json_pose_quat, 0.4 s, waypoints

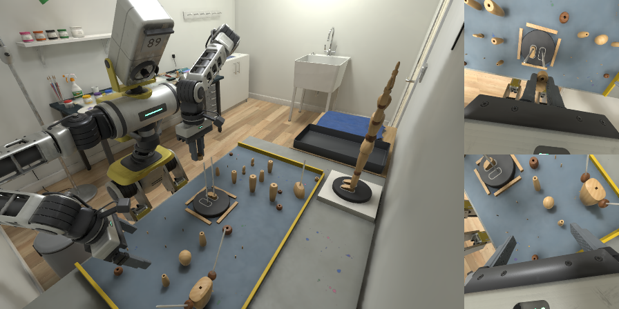R 383 -311 142, 17 47 -87, 94 -34 0, 110. L 334 -22 238, 0 -1 -100, 0 -100 1, 20. Base. Camera 785 -452 643, -49 67 -55, 81 58 -2
{"right": {"position": [0.383, -0.311, 0.142], "rotation": [0.148, -0.791, -0.554, -0.211], "gripper": 0.110}, "left": {"position": [0.334, -0.022, 0.238], "rotation": [0.003, 1.000, -0.001, 0.000], "gripper": 0.020}, "base": [0.000, 0.000, 0.000]}

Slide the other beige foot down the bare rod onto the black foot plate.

{"left": {"position": [0.342, -0.021, 0.237], "rotation": [-0.001, 1.000, -0.001, -0.001], "gripper": 0.000}}
